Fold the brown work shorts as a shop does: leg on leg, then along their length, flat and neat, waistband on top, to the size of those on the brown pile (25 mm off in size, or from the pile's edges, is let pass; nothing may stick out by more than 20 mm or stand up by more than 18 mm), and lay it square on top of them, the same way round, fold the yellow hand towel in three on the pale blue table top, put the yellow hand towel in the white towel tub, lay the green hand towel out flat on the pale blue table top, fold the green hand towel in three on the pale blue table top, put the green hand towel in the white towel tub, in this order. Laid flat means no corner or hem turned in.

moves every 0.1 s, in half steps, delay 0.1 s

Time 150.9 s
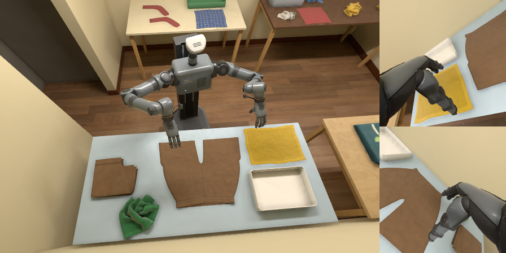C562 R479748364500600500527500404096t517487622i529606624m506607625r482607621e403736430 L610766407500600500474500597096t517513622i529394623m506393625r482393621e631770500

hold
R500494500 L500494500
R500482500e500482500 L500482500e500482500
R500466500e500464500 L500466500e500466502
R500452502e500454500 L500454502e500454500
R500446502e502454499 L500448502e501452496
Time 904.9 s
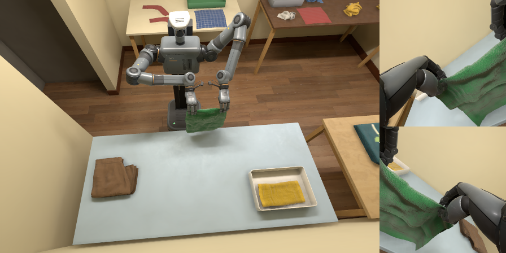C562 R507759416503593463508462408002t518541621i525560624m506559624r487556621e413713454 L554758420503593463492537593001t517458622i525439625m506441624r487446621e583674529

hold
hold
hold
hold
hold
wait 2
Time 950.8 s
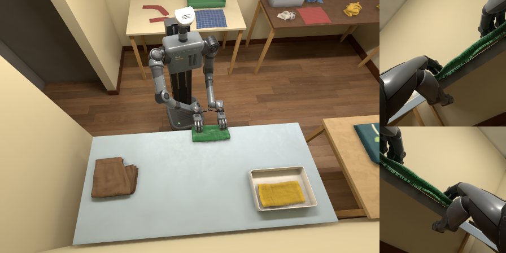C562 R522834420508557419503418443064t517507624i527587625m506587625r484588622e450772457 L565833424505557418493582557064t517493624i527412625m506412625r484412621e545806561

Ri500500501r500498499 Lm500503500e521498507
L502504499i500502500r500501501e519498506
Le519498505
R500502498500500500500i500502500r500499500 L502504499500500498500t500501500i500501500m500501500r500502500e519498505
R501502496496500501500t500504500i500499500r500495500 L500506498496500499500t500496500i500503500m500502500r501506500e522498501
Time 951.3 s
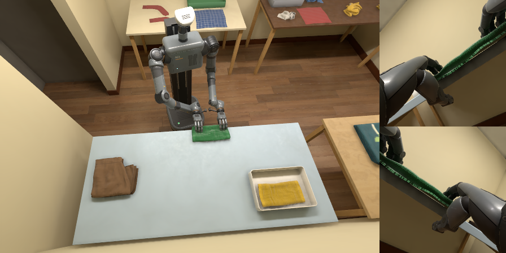C562 R522834420508557419503418443064t517507624i527588625m506587625r484587621e450772457 L565833424505557418494582557064t517493624i527413625m506412625r484413621e550805562

R501504496492500500500t500501500i500500499m500499500r500499500e499516512 L503506497494500499500t500501500i500501500m500501500r500501500e525498498
Ri500498500e495520513 L503506497494500499500t500495500i500504500m500502500r500505500e519498496
R500504498496500499500t500498500i500499500r500502500 Lt500501500i500501500m500501500r500499500e511500498
Ri500498500
Rt500499500 Lm500502500
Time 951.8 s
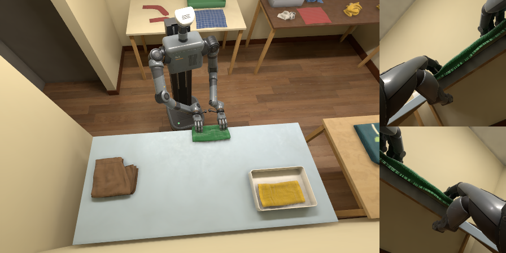C562 R522835420508553416503415447063t517507624i527587625m506587625r484587621e450775459 L565833423506553416495585553062t517492624i527413624m506412625r484413621e554805562

Rr500500501
Ri500498500m500500499 Lr500500499
R500500500i500499500r500497500 Lt500502500m500501500r500502500
Rt500504500i500498500m500498500r501494500e493506504 Lt500497500i500503501r501506500
R500498502t500502500i500497500m500496500r500498500 L502502500t500498500i500504500m500503500r500503500
R499498504i500499500m500499500r500496500 L501500504500498500500t500497500i500505500m500505500r500504500
R501496504t500499500r500499500 L499500504t500497500m500505500r500505500
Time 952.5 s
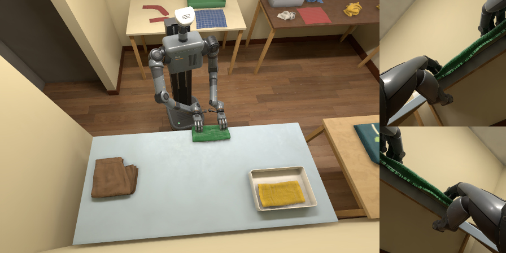C562 R522834420508553416503415447060t517509624i527585625m506585624r484584621e448775459 L565833424506553415495585553060t517491624i527415625m506414625r484415621e554805562

R501494504502500500500t500504500i500495500m500495500r500495500 L499498504i500505500m500505500
R500492502m500495500 L501498502504500501500t500497500i500505500m500505500r500505500
R500492500504500501500m500495500r500495500 L502498500506500501500t500497500i500505500m500505500r500505500
R500494500504500501500t500504500i500495500m500495500r500495500 L500498500506500501500t500497500i500505500m500505500r500505500
R500496498504500501500t500504500i500495500m500495500r500495500 L500498500506500499500t500497500i500505500m500505500r500505500
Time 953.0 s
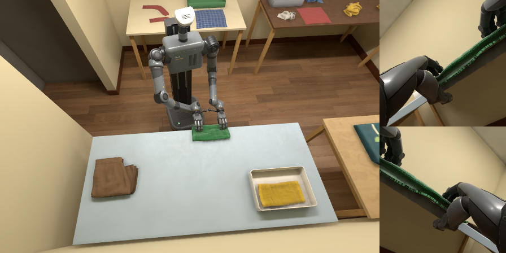C562 R522833421508555417503417445050t517513624i527580625m506580624r485579621e447774458 L565831424506555417494583555051t517487624i527419625m506419625r484420621e551805563

R500496498506500501500i500495500m500495500r500495500 L502498500506500499500t500497500i500505500m500506500r500505500
R500496500506500501500t500504500i500495500m500495500 L500498500506500501500t500496500i500505500r500505500
R500496500504500501500t500504500i499495500m500495500r500496499 L500498500506500501500t500496500i500505500m500506500r500506500
R500494498504500501500t500504500i500495500m500495500 L500496498506500499500t500496500i500505500m500506500
R500490498506500501500t500505500i500495500m500495500r500496500 L500494498506500499500t500495500i499505500m500506500r500505499
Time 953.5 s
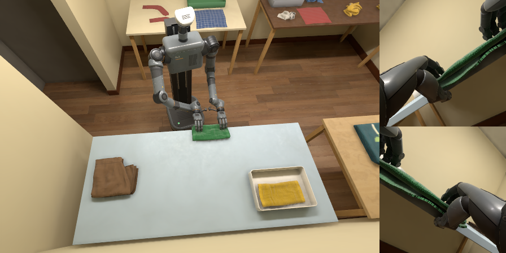C562 R522831421507559420504419441038t517519624i526573625m506573625r485573621e446772457 L565830424506559420494581559040t517481624i526425625m506425625r485426622e546805563

R500488500506500501500t500501500i500498500m500499500r500496500 L500490500506500499500t500495500i499506500m500505499
R500486500506500501500t500505499i500496499m500498499r501494500 L500488502t500496499i500503500m500503499r501506500
R500484500504500501500t500509498i500494499m500497499r501494500 L500486500504500501500t500492498i500505499m500505499r501506500
R500482500504500501500t501511498i499493499m500496499 L502484500506500501500t501489498i499507499m500505499r501506500
R500484502504500501500 L502484500
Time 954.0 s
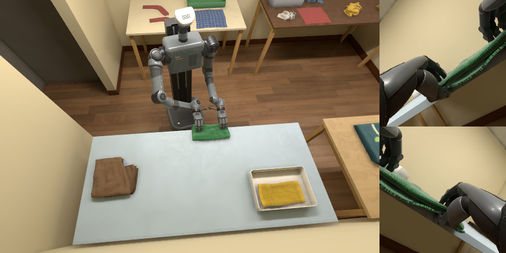C562 R522827421507563423505422437022t517529622i525566624m506569624r486565621e444769455 L565827424506563423494578563023t517471622i525432624m506432624r486434621e540806562

R500488502t500506499i500496499m500497500r500498500 L500488502502498499500t500494499i500504499m500503499r500503500
R500490502502500500500m500497500r500497500 L500490502502498499500t500496499i500503499m500504499r500503500
R500492500t500503500i500497500m500497500 L500492502502500500500t500497499i500503499r500503500
R500496500t500503500r500497500 L500494500
Ri500497500m500498500 L500498500t500498500i500502500m500502500e508502502
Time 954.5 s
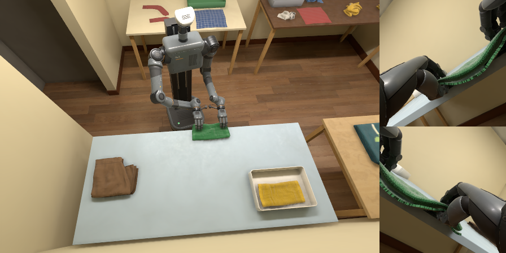C562 R522825421506564424505424436012t517535622i525561624m506564624r486562621e442768454 L565824425506564424494576564011t518465621i525438623m506436623r486439621e537805561

R500498502t500503499i500497499m500497500r500497500 Lt500498500r500501500
Rt500504499i500496499m500497500r500497500 Lt500498500i500502500
Lt500497500i500502500m500502500r500502500
Rm500498500 Li500503500
Ri500496499r500499500 Lm500503500r500502500
Rm500498499r500499500 Lt500496499i500504499r500502500
Lm500503499r500502500
R500500500t500504499r500499500 Lm500503499r500502500
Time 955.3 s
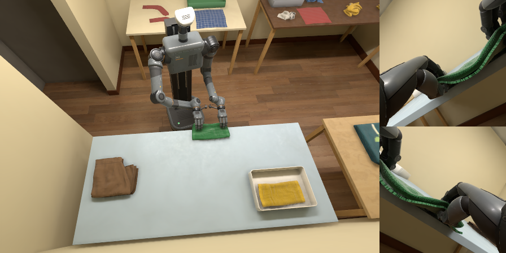C562 R522825421506564424505423436007t517536622i525559624m506561624r487557621e442768454 L565824424506564424494577564007t517463622i525440624m506439624r487443621e538806562

Rm500498500
Lt500496499
Li500504499
Rt501505499i500496499r500499500 Lr500501500
Lt500495499m500503499
hold
Ri500495499m500498499r500499500
Lm500503499r500501500
Rm500497499 Li500504499
Rt500506498
R500494498r500499500 L500494500t501494498
R501488496502500500500 L500488498m500504499
R499474494 L499476494502500500500e496500493
